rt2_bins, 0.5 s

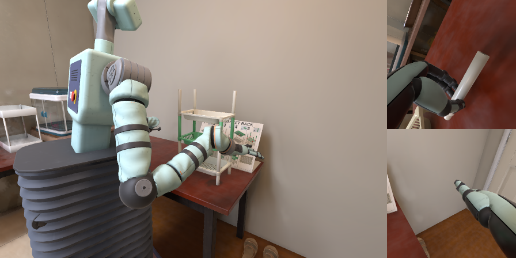R 446 -360 812, 48 38 -79, 72 -69 11, 24, tips 47 87 63, 22 118 84, 4 129 85. L 434 546 648, -24 -8 -97, 32 -95 0, 13, tips 13 -24 104, 20 -49 105, 5 -48 106. Base. Camera -151 -789 1109, 62 75 -24, 77 -63 2

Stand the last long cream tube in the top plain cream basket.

0 128 128 128 128 128 128 179 128 128 128 128 128 128 128 128 128 128 128 143 129 127 129 255 128 127 128 127 130 127 128 129 127 128 128 128
